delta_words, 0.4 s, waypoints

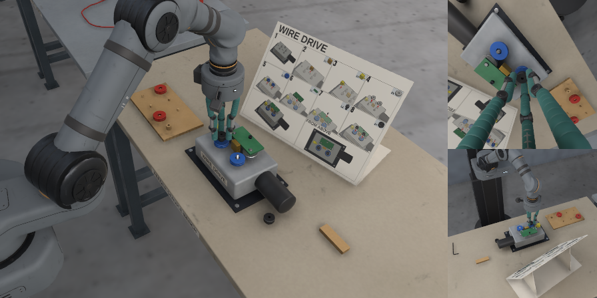R 8 762 839, 0 100 0, -84 0 -54, 26. Base. Camera 877, 1 70 71, 100 -2 0

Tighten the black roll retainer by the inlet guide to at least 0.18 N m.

R down 1 cw 50 close 9 B500500500
